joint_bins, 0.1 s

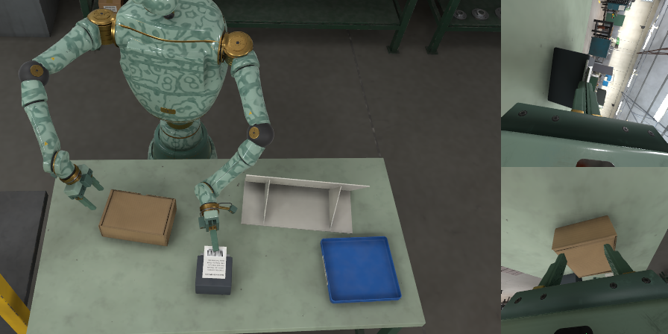R joints 100 29 -128 72 -55 53 91, 553 -152 133, -1 47 -88, -100 -3 -1, 70. L joints 74 30 -122 76 15 -85 64, 633 292 83, 90 35 -25, 25 4 97, 0. Torso joints 370. Base. Camera 1418 434 1699, -58 -4 -81, -17 98 7

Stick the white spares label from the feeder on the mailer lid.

128 128 128 128 128 128 128 163 128 128 128 129 128 128 128 0 128 128 128 128
